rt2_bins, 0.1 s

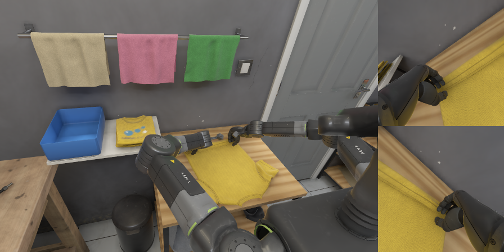R 680 -123 23, 12 2 -99, 98 14 12, 14, tips 15 33 124, 21 61 125, 4 62 125, -13 62 122, -28 64 109. L 651 127 27, 12 2 -99, -98 -13 -12, 14, tips 15 -32 124, 21 -61 125, 4 -62 125, -13 -62 122, -28 -64 110. Base. Camera -74 375 731, 78 -24 -58, -25 -97 6

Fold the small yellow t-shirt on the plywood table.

0 128 128 127 128 128 128 218 128 128 128 128 128 128 128 128 128 128 128 128 128 128 128 128 128 128 128 128 128 217 128 128 128 128 128 128 128 128 128 128 128 128 128 128 128 128 128 128
